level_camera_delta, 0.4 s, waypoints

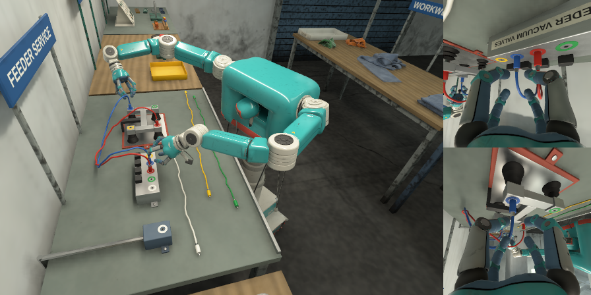R -418 633 1144, 45 71 -54, 86 -50 6, 38, tips 0 -25 123, 25 0 123, 0 26 123, -27 0 123. L -209 663 750, -75 63 22, 25 57 -78, 39, tips 0 25 123, 25 0 123, 0 -27 123, -27 0 123. Base. Camera 782, 4 63 77, 100 -7 0

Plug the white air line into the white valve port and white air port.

R567438464536508519499t500500500i501500500m500500500r501500500 L555434442469520468498t500500500i500500501m500502500r501500500
